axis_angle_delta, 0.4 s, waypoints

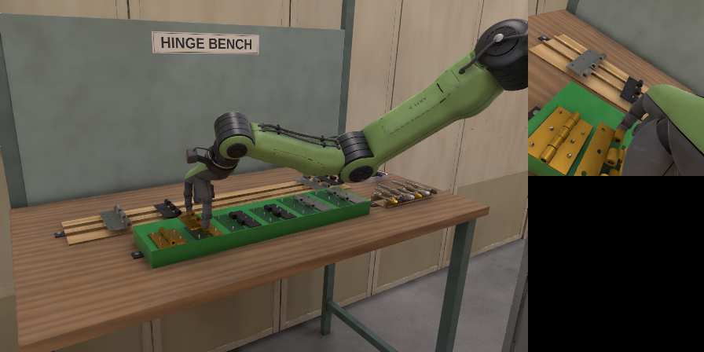R 510 -553 84, 9 -2 -100, -6 -100 1, 45, tips 15 7 124, 15 89 126, 6 45 62, -11 44 55. Base. Camera 888 202 431, -57 -77 -29, -81 59 2

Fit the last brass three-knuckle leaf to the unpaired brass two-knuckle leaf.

position: -0.2 -0.2 -0.1; rotation: 0.63 0.77 0.09 0.3; gripper: 3.0; thumb: 0.1 3.0 -0.4; index: 0.3 -2.8 -0.2; middle: 0.0 0.0 0.0; ring: 0.0 0.0 0.0
base: 0.0 0.0 -0.2
